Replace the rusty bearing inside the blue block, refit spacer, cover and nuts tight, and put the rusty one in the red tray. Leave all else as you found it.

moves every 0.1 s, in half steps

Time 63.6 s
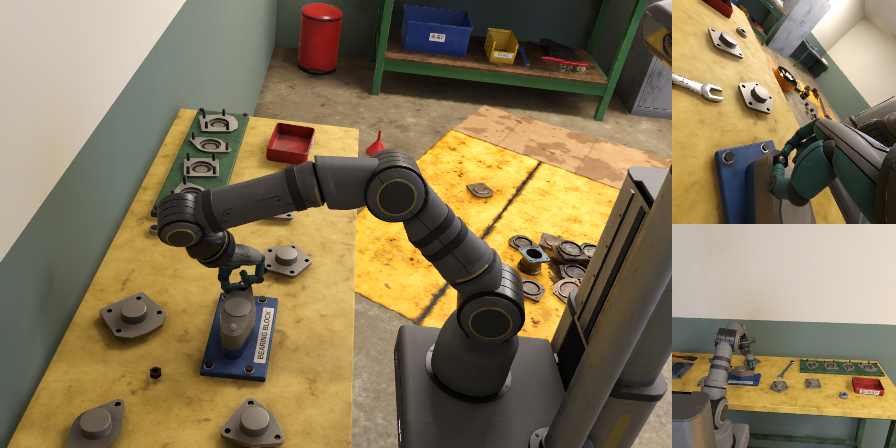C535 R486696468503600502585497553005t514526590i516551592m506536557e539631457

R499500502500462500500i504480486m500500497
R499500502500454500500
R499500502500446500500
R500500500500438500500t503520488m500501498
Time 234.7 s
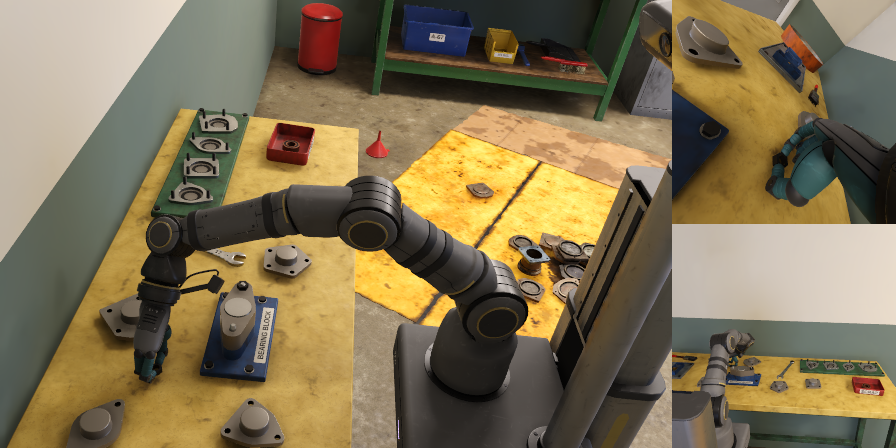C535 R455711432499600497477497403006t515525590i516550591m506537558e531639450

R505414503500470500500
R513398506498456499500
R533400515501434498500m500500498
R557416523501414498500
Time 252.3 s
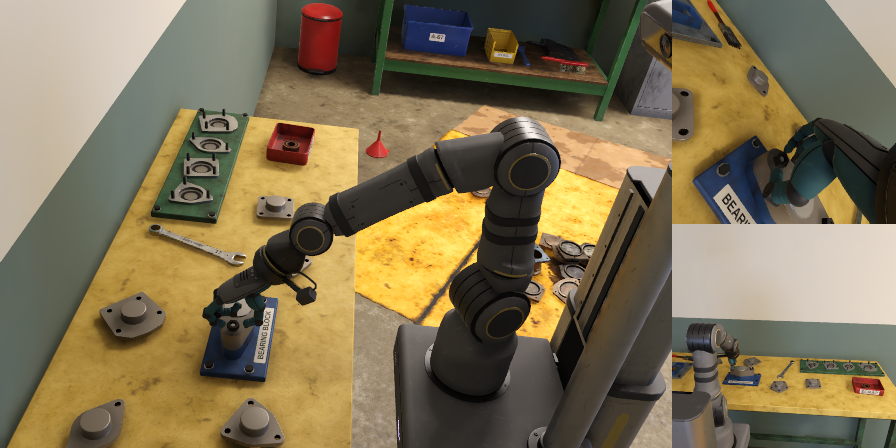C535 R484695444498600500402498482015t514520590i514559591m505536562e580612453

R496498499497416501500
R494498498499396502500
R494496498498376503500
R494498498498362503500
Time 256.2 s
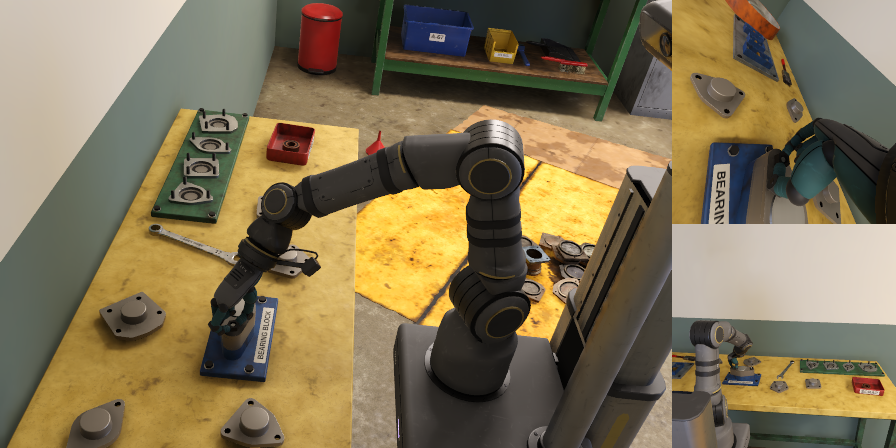C535 R483696444498600498421498438004t514527590i515551591m505537554e571613452

R503500502499588502500
R503500502500574500500
R502498501499566502500
R503498499499560502500
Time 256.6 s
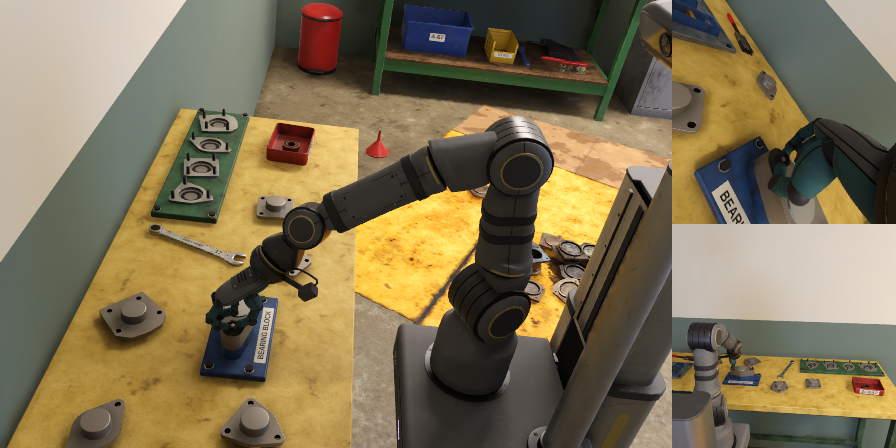C535 R484696444498600499402498480004t514528589i515551591m505537553e578612453

R503498499501560503500
R503498499502560501500
R503498499502564501500
R502498501500572500500
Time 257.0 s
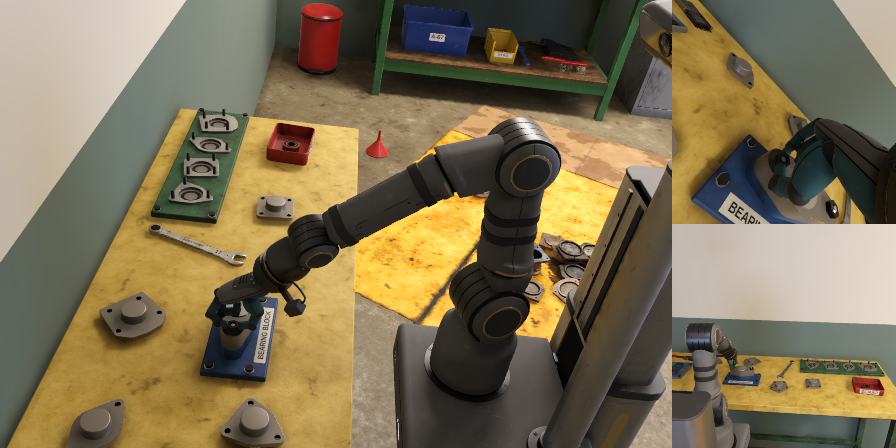C535 R484696444498600500401498513004t514528589i515551591m505537553e580612452

R502498501501588503500
R502498501501606503500
R501498498503622502500
R501498498502632501500
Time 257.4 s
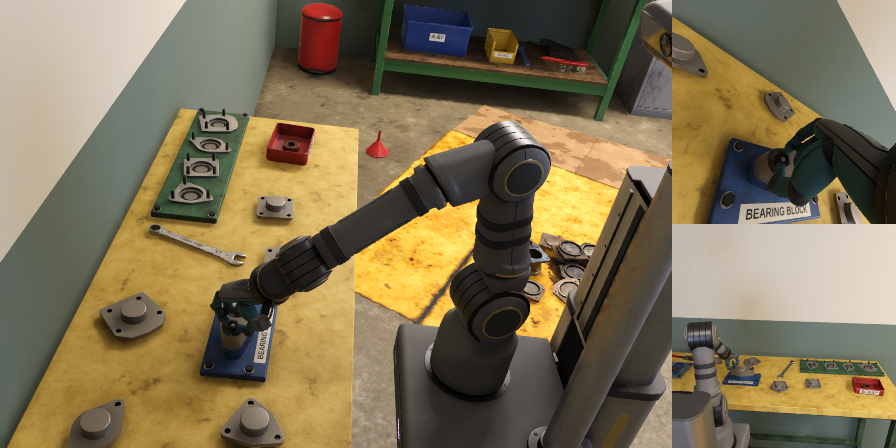C535 R484696444498600501423498563004t514528590i515551591m505537553e573613449

R501498498502636501500
R501498498502638501500
R499498497502638501500
R499498497501638498500
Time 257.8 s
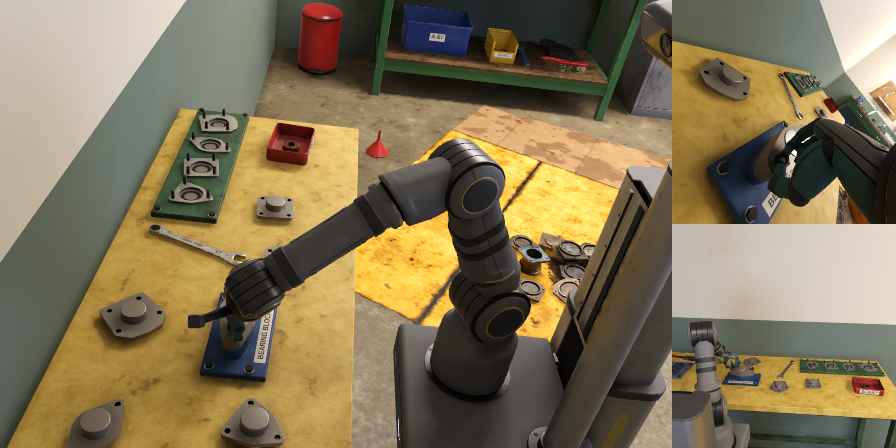C535 R485696444499600503489497599004t514527590i515550591m505537553e557618443

R499498497501638498500
R499498497501638498500
R498500499500638500500
R498498499500630500500
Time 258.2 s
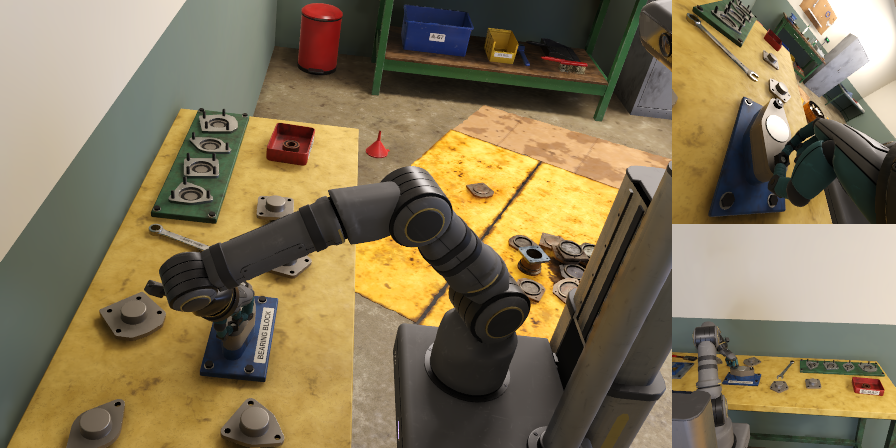C535 R485696443502600503555496584004t514527590i515550592m505537553e542629439

R498498499500592500500
R498498499501550498500
R500498500500518500500
hold
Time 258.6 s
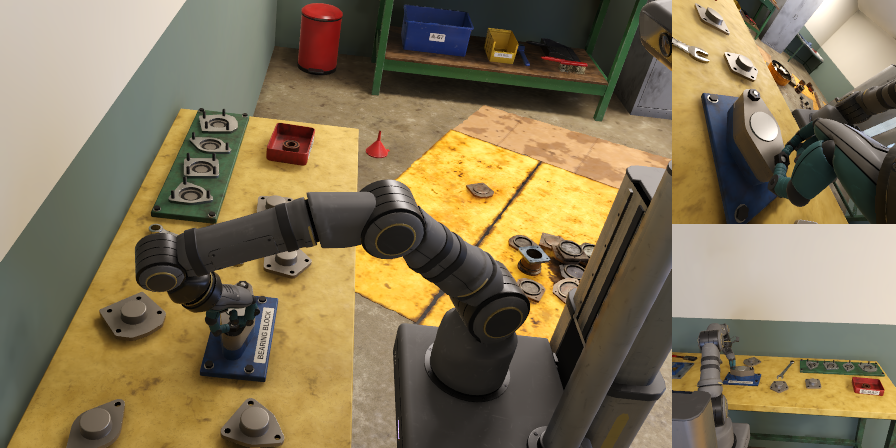C535 R484696443503600502588496547004t514527590i515551591m505537553e536634440

hold
hold
Rt502507497i502492496
R499496502500498500500t499500500i500499500
Rt500499500i500501500
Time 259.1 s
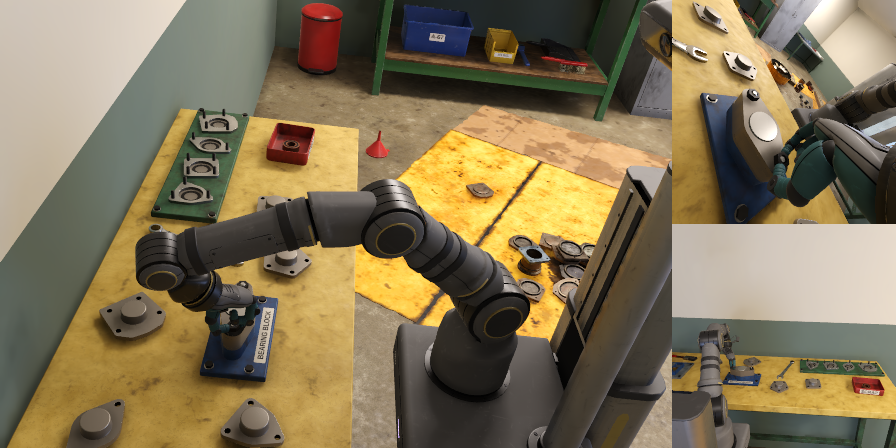C535 R484696443503600502589496546005t514526590i516551592m505537553e536634440

R499496502500488500500t499499500i499501500
R502496501500452500500t500498499i500501499
R502496501498410499500t500497500i500502499
R503496502500376500500t500493501i499506499m500499503
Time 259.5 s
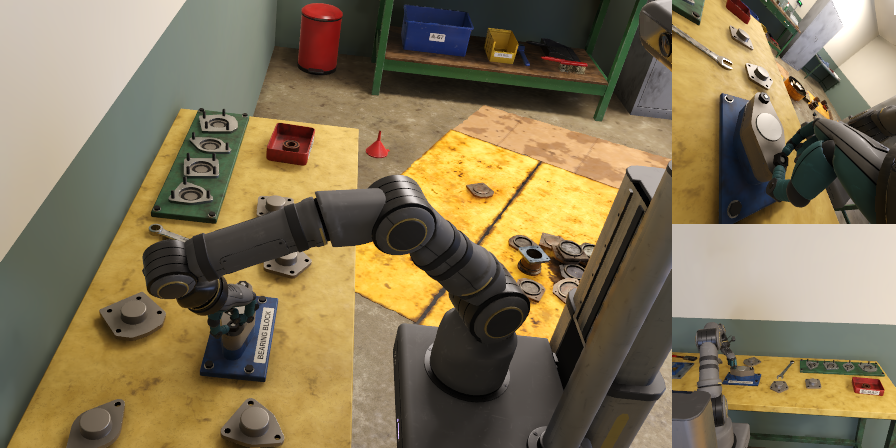C535 R484695443502600502571497571010t513523590i515554592m505537554e539631439

R502496504500362500500t500495501i499507500m500500505
R502498504500356500500t500498500i499504500m500500505
R499498504500356500500t501500500i500501500m500500505
R501498503500356500500m500500504
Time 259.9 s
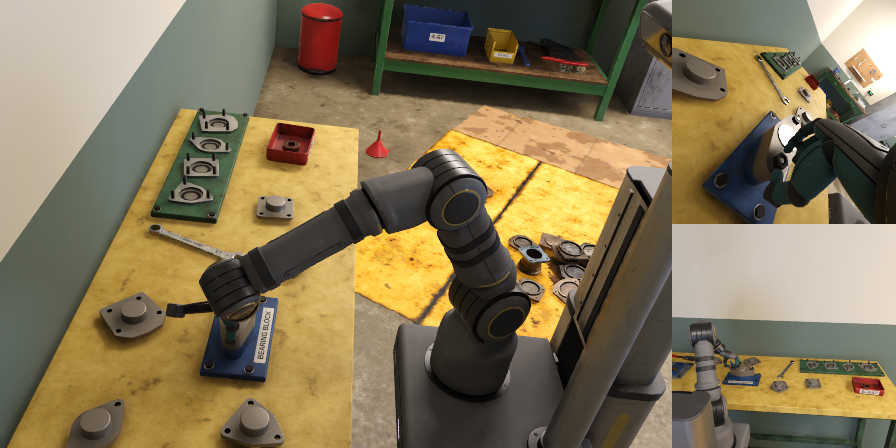C535 R484695444500600503497497600016t514520590i514559592m505537560e554620441

R501498503500358500500
R501500503500358500500
R501500503500360500500m500500501
R499500502500366500500
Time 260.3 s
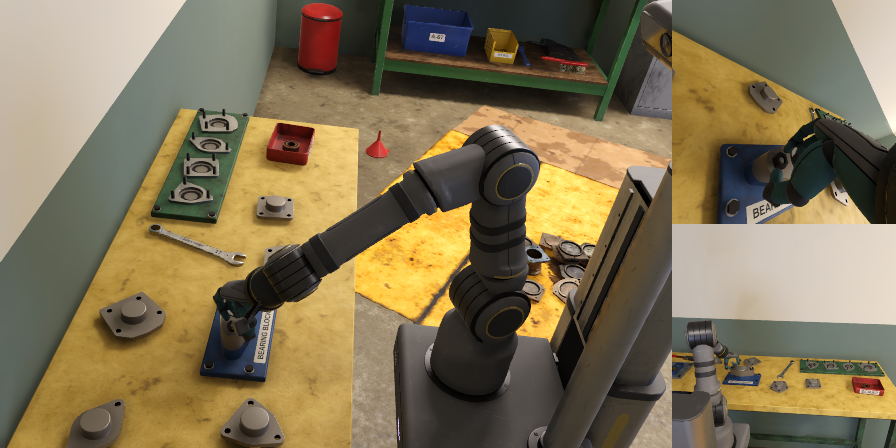C535 R484695444498600502433497574016t514520591i514559591m505537562e571613448

R499500502498374499500
R497500501497392501500
R496498502499410502500
R495496504501424503500
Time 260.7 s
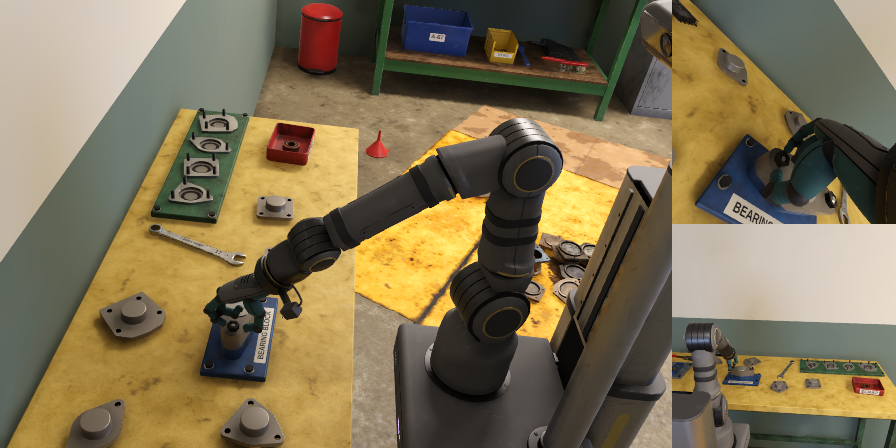C535 R485695444498600500401498513016t514520591i514559591m505537562e580612452

R495498504501432503500
R496498502499436502500
R497500501500434500500
R496498499500426500500
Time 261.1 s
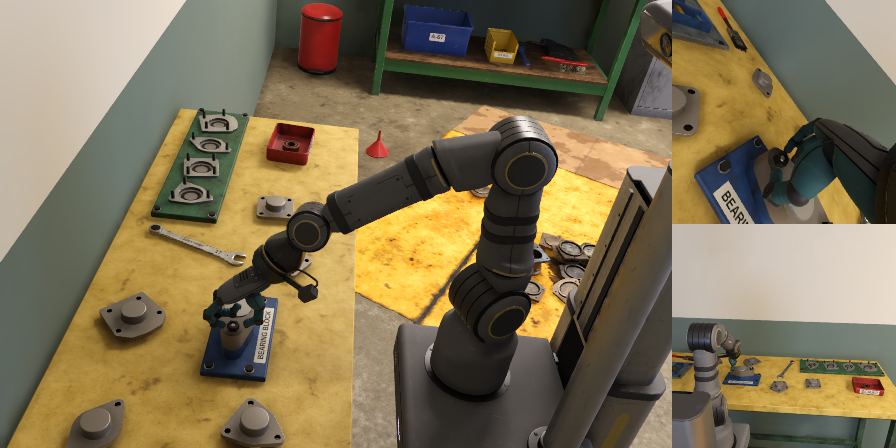C535 R484695444498600500403498476016t514520591i514559591m505537562e579612453

R497498498499414502500
R494496498498394503500
R494496498498376503500
R494498498498364503500e384534472
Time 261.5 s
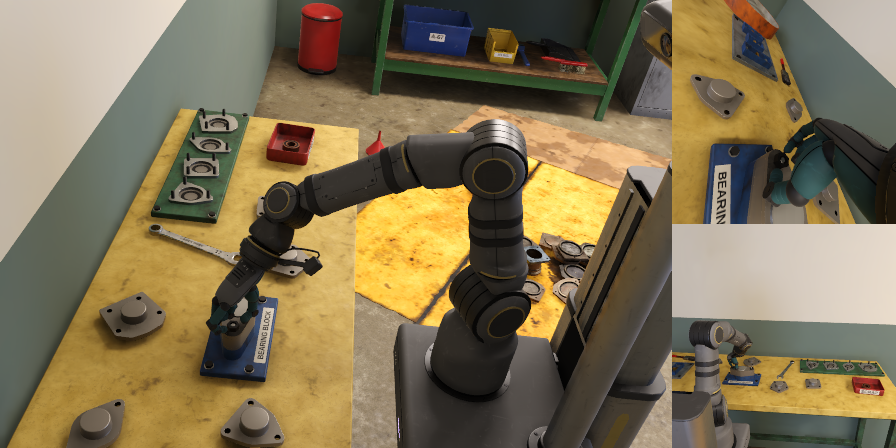C535 R484695444498600498433498426016t514520591i514559591m505537562e570613451

R495500497497358501500
R498500496498356499500
R499502497498356499500
R503502499498356499500
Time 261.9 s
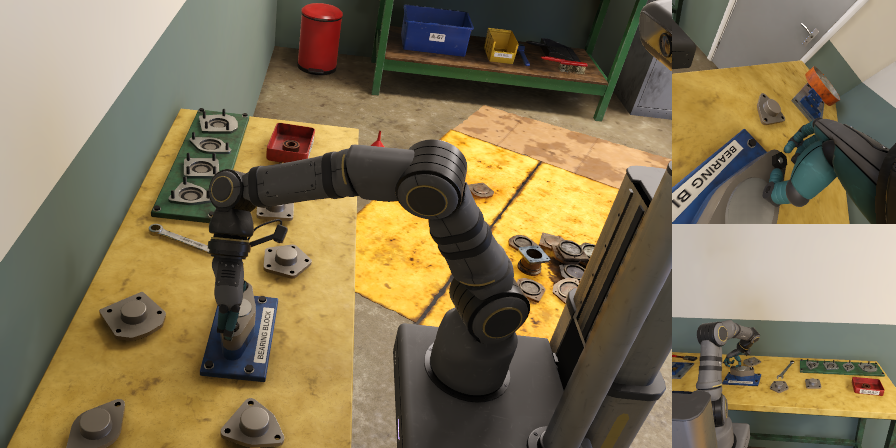C535 R483695443500600497508497400016t514520591i514559591m505537562e550621448

R503504499498356499500
R503502499498358499500
R501502498499368497500
R501500498499408497500
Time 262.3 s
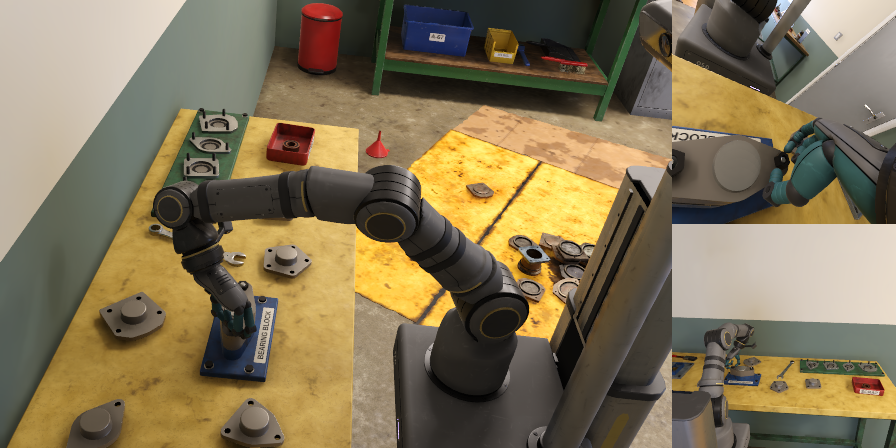C535 R484696443503600498577497436016t514520591i514559591m505537562e537632447

hold
hold
hold
hold
Rt500503500i500497500
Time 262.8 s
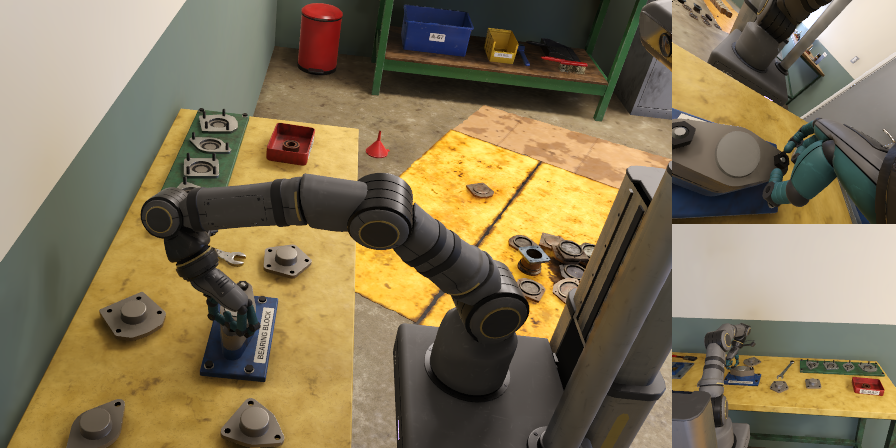C535 R484696443504600498584496446015t514520591i514559591m505537562e534635446

Rt500505500i500495500
hold
Ri501495500
Ri501495500
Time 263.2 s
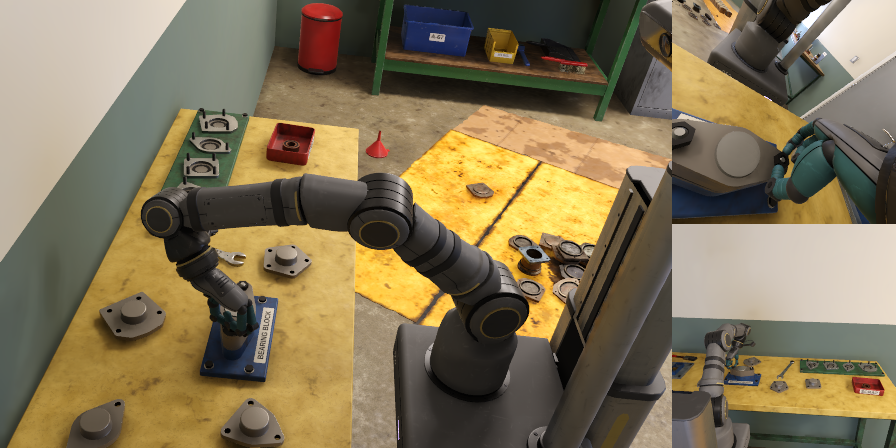C535 R484696443503600498584496446008t514524591i515554592m505537562e534635446

Rt500502500i500495500
Ri499500500
Rt501501499i501496498
Rt501508496i502490495m500500498
Rt502514493i503485491m500500497
R499500502499510502500t502514492i503485490
R499500504499546502500t502516492i503483490m500500497
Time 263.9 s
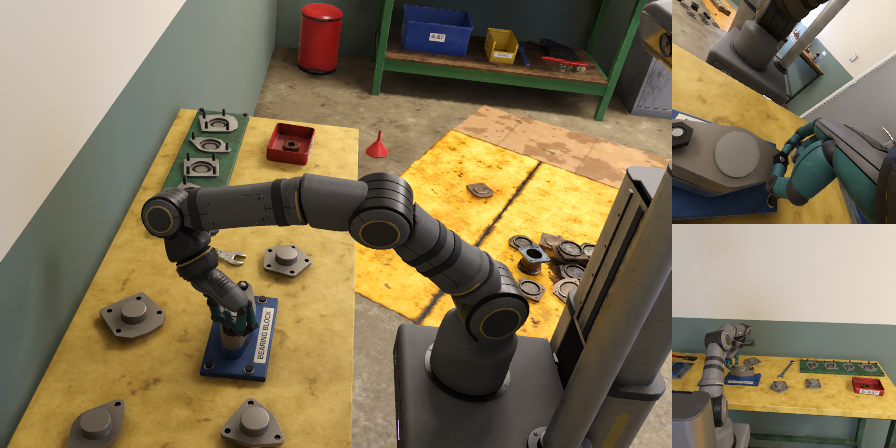C535 R484696443503600498583496444005t515526590i516551592m505537559e534635446

R499500504499588502500
R498498506500620500500m500500497
R498500506500634500500t501515492
R500500507500640500500e583434504
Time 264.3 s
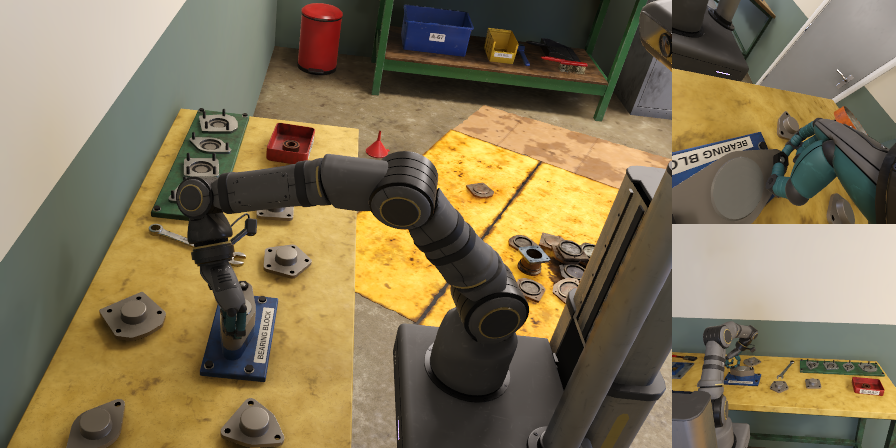C535 R483696443501600497533497406005t515526590i515551592m506537556e542628449

R501500506500640500500m500500498
R501500506498640499500
R503500507498640499500
R504500505498638499500m500500498
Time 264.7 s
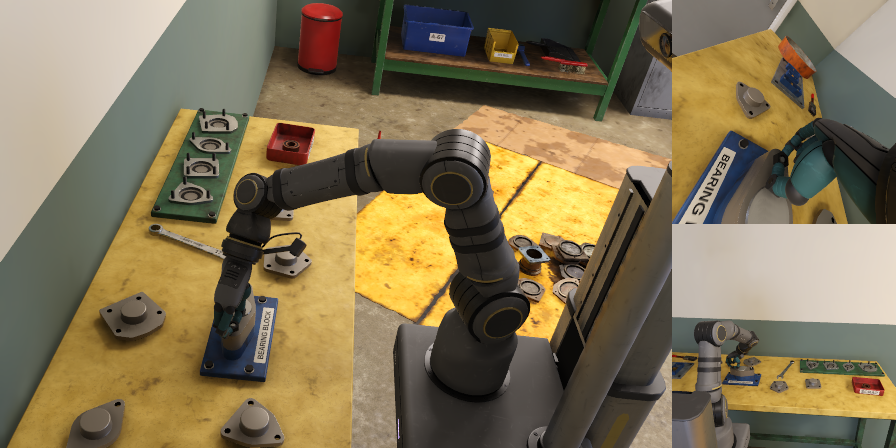C535 R483696444498600497456496410005t516527590i515551592m506537555e558617450

R505500503501634498500
R505500503501620498500
R505500503500604500500
R503500502499586502500
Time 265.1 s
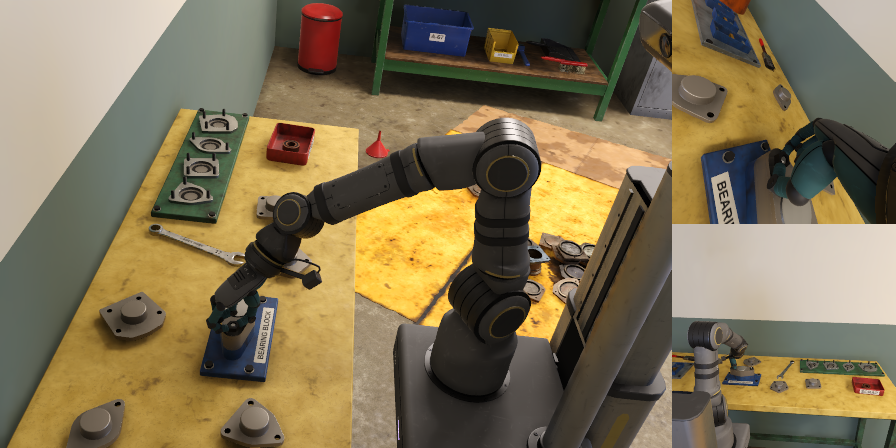C535 R484696444498600499410497457004t514527590i515550591m506537553e574612452

R503500502499572502500
R504498501499562502500
R503498499500558500500
R503498499500558500500
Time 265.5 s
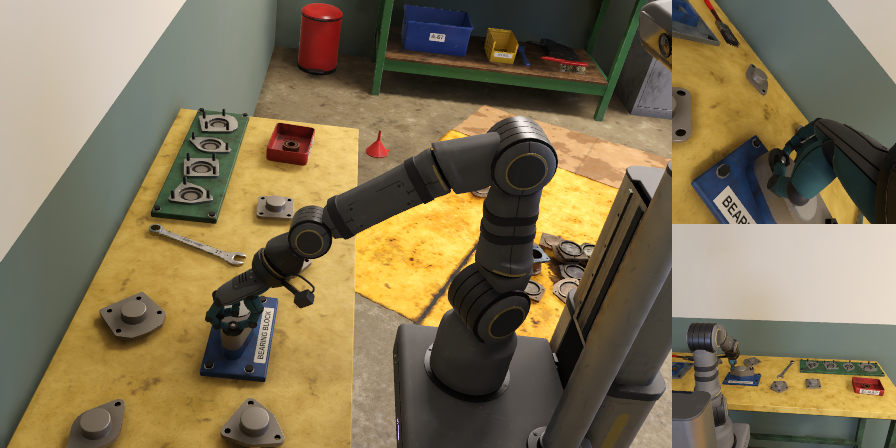C535 R484696444497600499400497492004t514527590i515550591m506537553e579612453

R503500499500560500500
R503500499502564501500
R503500499502572501500
R503498499502590501500
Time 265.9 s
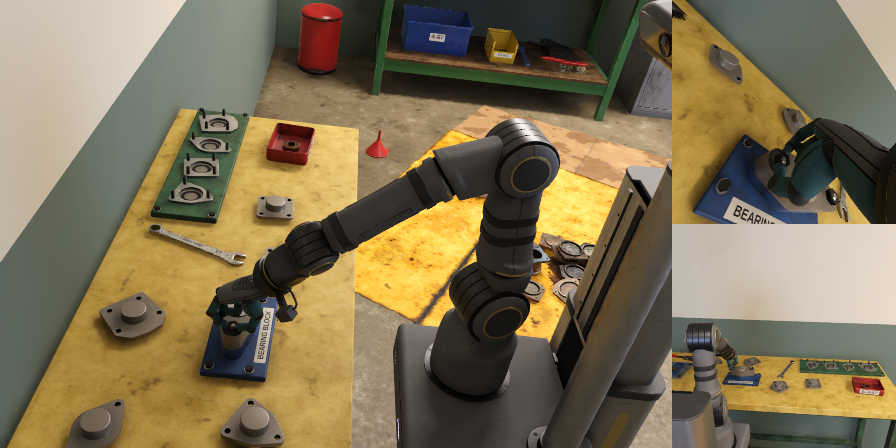C535 R484696444498600500404498529004t514528590i515551591m506537553e579612451

R503498499501608503500
R503498499502624501500
R501498498503632502500
R501498498502636501500
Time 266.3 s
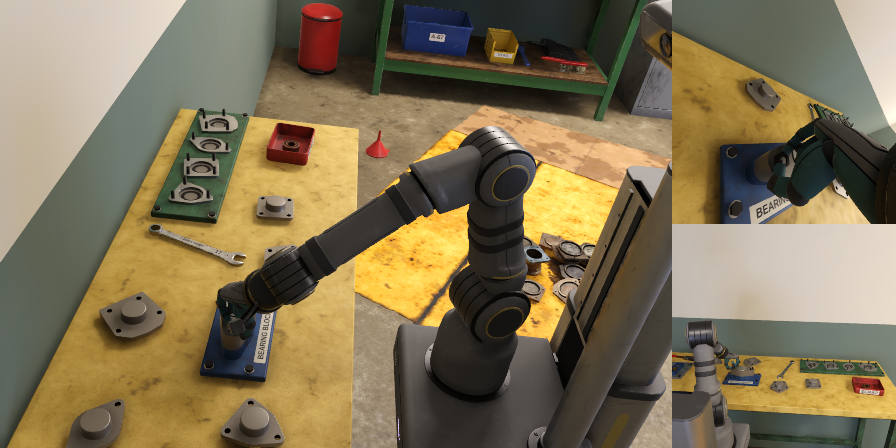C535 R484696444498600502437498577004t514527590i515550591m506537553e570613447

R502498497502638501500
R502498497500640500500
R501498496501640498500
R499498497501638498500
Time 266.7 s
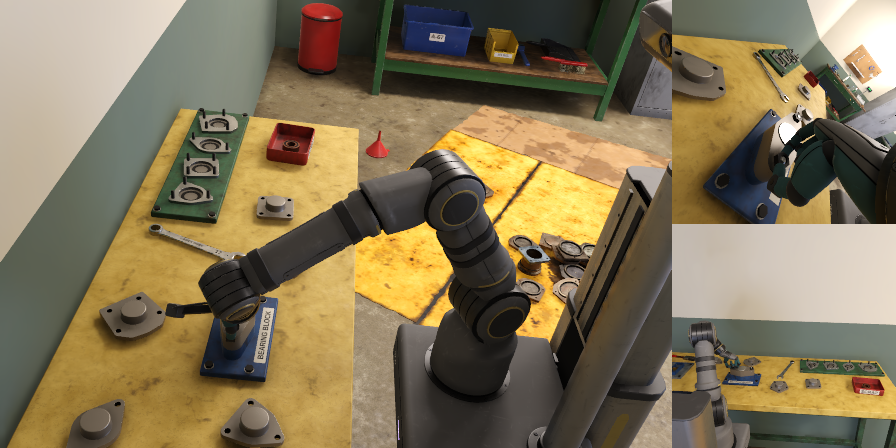C535 R485696444500600503520497598004t514527590i515550592m506537553e553621441

R499500497501638498500
R498500496501638498500
R497498498501628498500
R498498499499590497500
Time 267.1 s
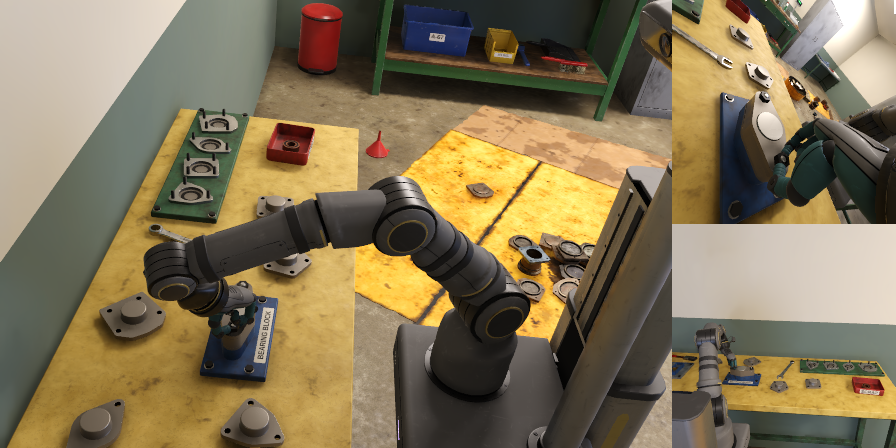C535 R485696443502600502577497564004t514527590i515550591m506537553e539631439

R498498499498548499500
hold
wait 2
Rt502510495i502488493m500501500
R500496500500498500500t500503499i500496499m500501500
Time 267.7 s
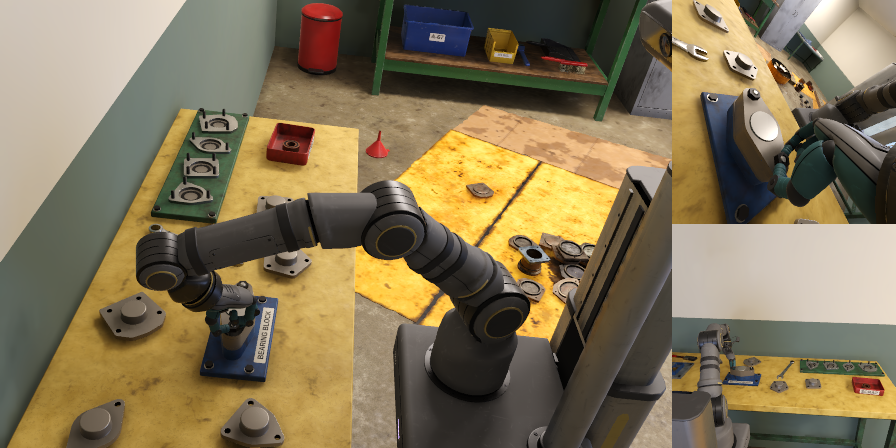C535 R484696443503600501589497546004t514527590i516550592m506537553e536634440

Rt500499500i500501500m500499500
R500496500500488500500t500499500m500499500
R500496500500452500500t500498500i500502500
R502494501500410500500t500498499i500502499
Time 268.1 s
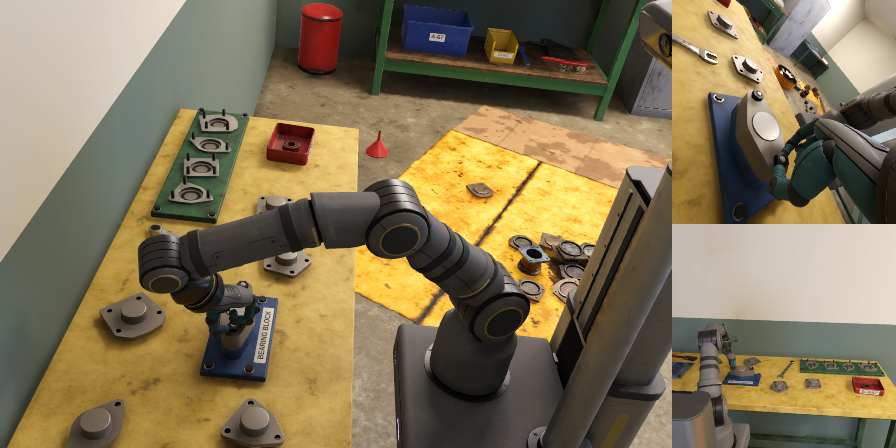C535 R484696443503600502581497558008t514525590i515553592m506537553e537633439

R503496502500376500500t499494500i499506499m500500502
R502496504500362500500t500495500i499507499m500500505
R502498504500356500500t500497501m500499506
R499498504500356500500i500502500m500500505
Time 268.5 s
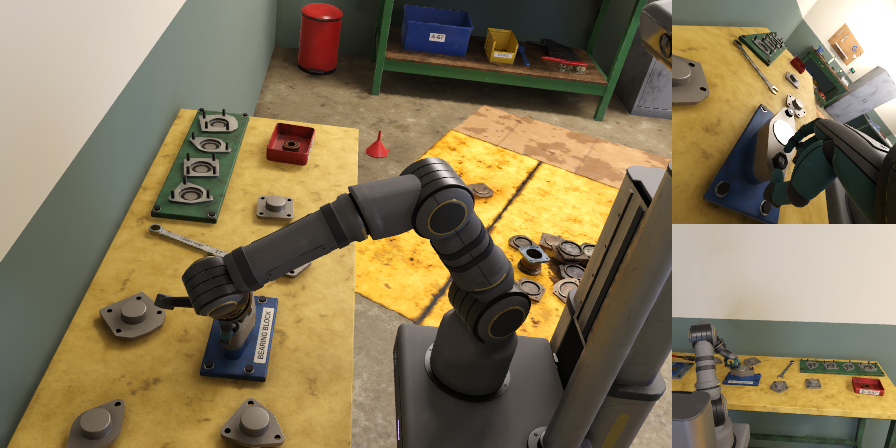C535 R485696444500600503518497598016t513520590i514560591m506536558e550623439

R501498503502356501500i500499500m500500504
R499498504502358501500m500501503
R501500503500358500500
R501500503500358500500
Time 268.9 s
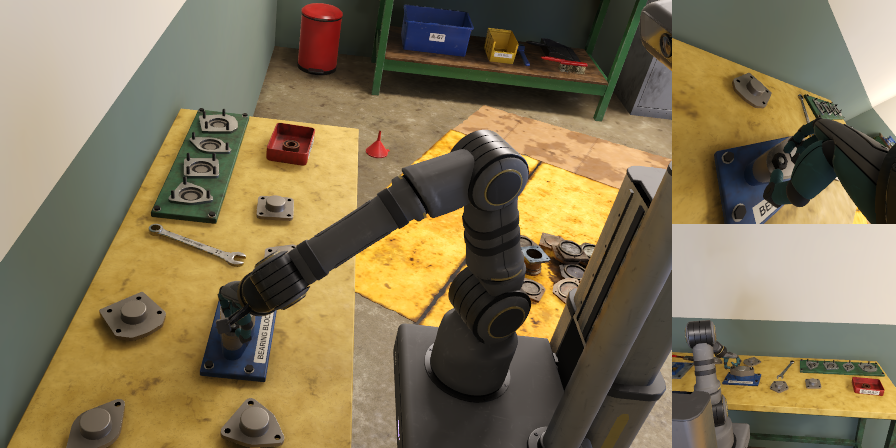C535 R484695444498600503441497580015t513520591i514559591m506537562e567614446

R499500502500364500500
R499500502500374500500
R497500501500392500500
R496498502499412502500
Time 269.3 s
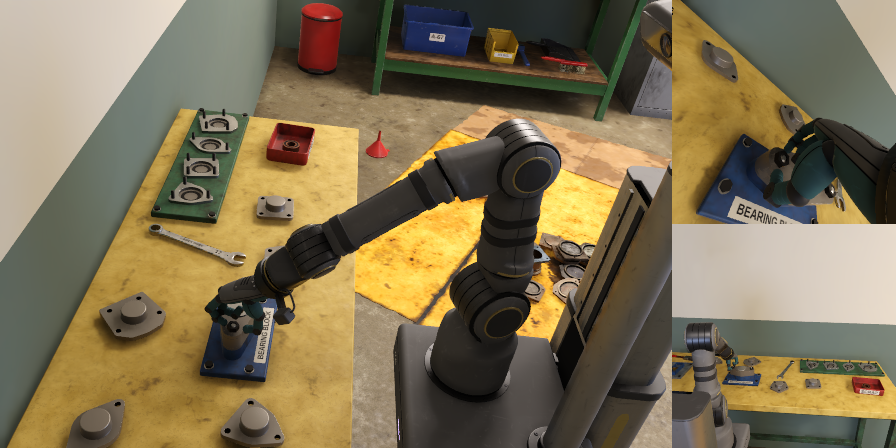C535 R485696444498600501403498523015t513520591i514559591m506537562e579612451

R496498502499426502500
R496498502499434502500
R496498502501438503500
R496498502502436501500
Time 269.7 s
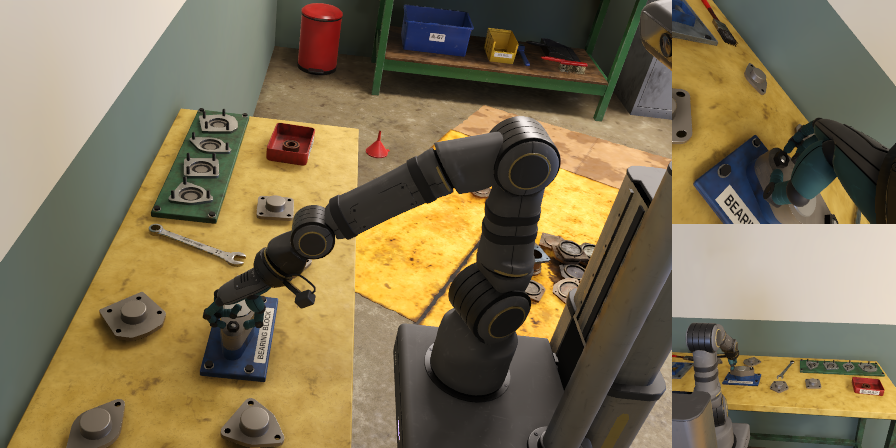C535 R484696444497600499401497486015t513520591i514559591m506537562e580612453

R497498501500428500500
R497498498500416500500
R495498497499396502500
R492496497498378503500
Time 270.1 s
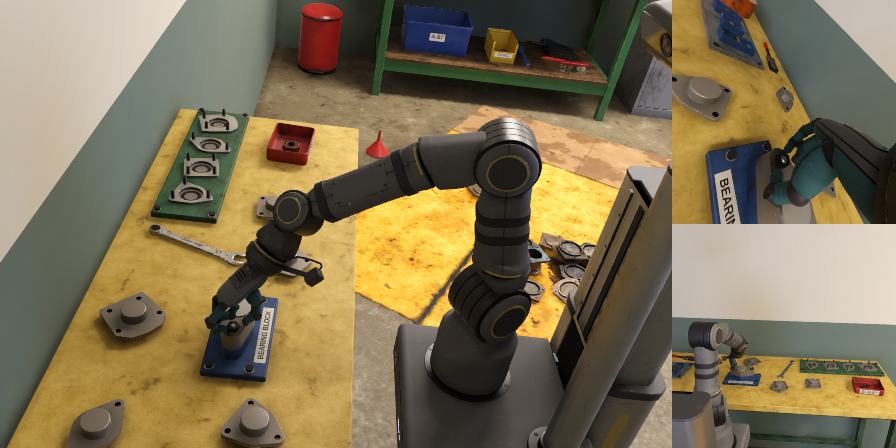C535 R484696444499600499419498441015t513520591i514559591m506537562e574612452

R494496498496364502500e385532468
R494498498496358502500
R499500497497356501500
R501502498498356499500
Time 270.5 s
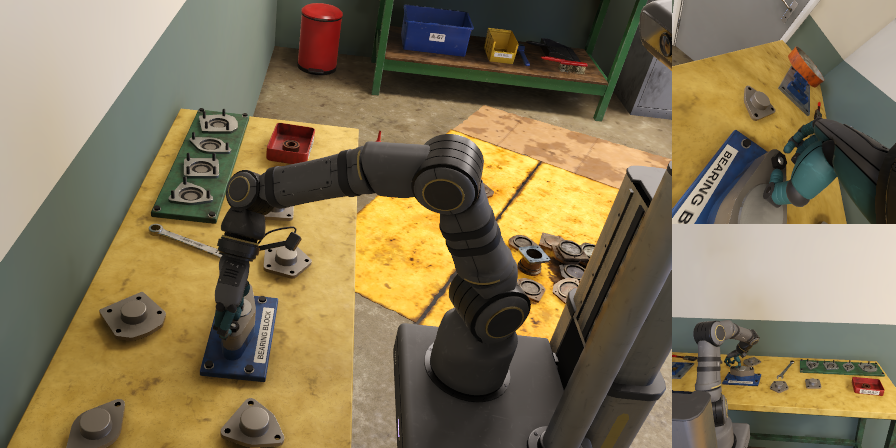C535 R483695444499600497476497403015t513520591i514559591m506537562e555619448

R502504497498356499500
R501504498498356499500
R501504498498358499500
R503502499498366499500
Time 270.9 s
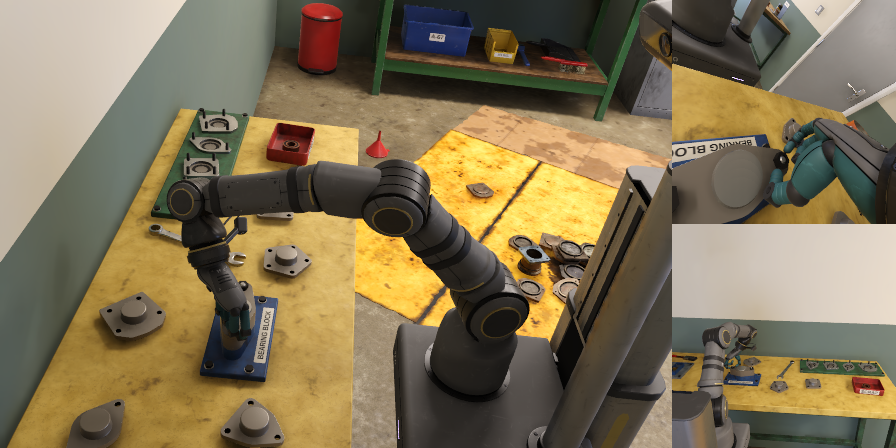C535 R484696443502600497563497422015t513520591i514559591m506537562e539630447

R501500498500404500500
R501500498500446500500t501500500
hold
hold
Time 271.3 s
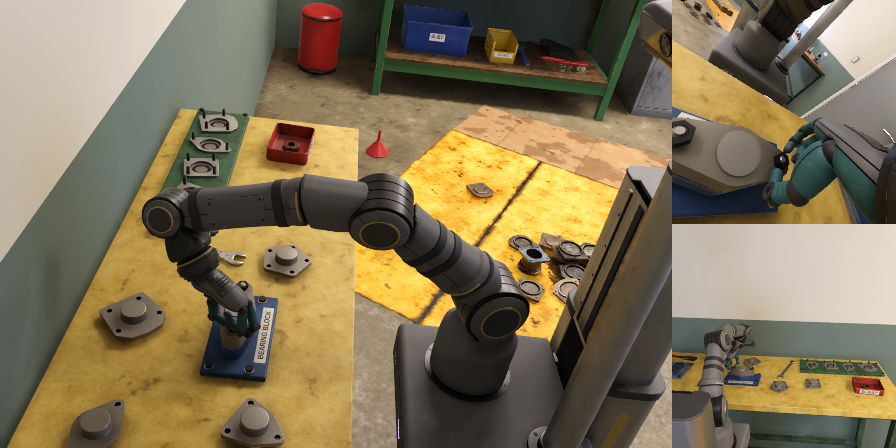C535 R484696443503600498585497447015t514520590i514559591m506537562e534635446

hold
Rt500503500i500498500
Rt500505500i500496500
Ri500495500
Ri500496500
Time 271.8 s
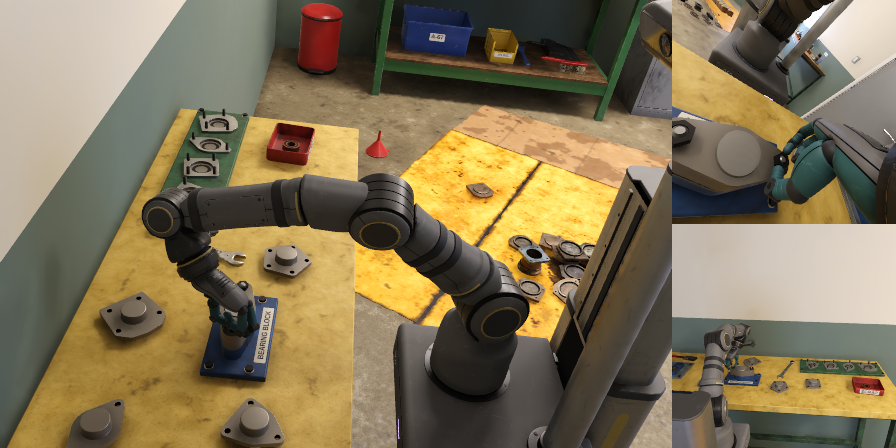C535 R484696443503600498585497447010t514524590i514555591m506537562e535635446

Rt500502500i500495500
Rt500502500i500495500
Rt500498500i500499500
Rt501504498i501495497m500500499
Rt501511495i502490494m500500497
Rt502515492i503486491
